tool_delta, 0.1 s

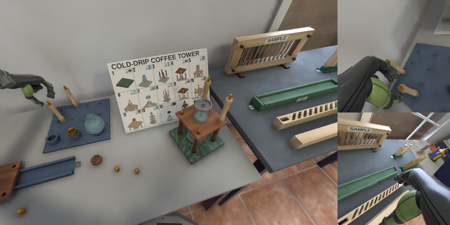R 533 211 409, 0 100 -1, 66 0 75, 96, tips 15 -12 123, 21 106 124, 4 106 125, -13 107 122, -28 104 102. L -495 431 450, 1 100 0, -31 0 -95, 30, tips 15 -24 124, 24 -69 125, 6 -70 125, -10 -41 66, -22 -39 60. Base. Camera 1302, 0 75 66, 100 0 0

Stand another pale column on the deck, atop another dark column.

R500500500500500500500t500500500 L499501519t500500500i500499500m500500500r500500500l500500500 B500500500
